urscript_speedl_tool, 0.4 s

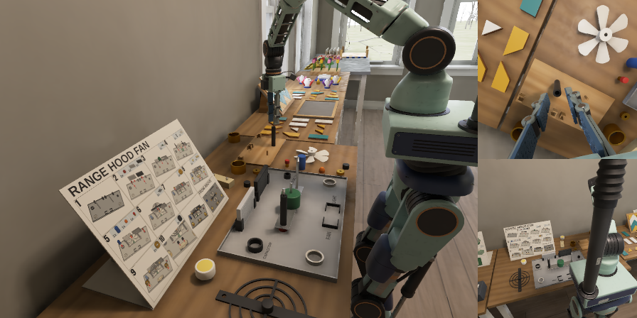R 128 399 1209, 0 100 0, 37 -1 -93, 34. Base. Camera 535, -2 44 90, 100 5 0

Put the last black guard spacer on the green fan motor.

speedl(in_tool([-0.001, -0.002, 0.029, 0.00, 0.00, 0.00]), a=5)
rq_move(193)
set_base([0.000, 0.000, 0.000])
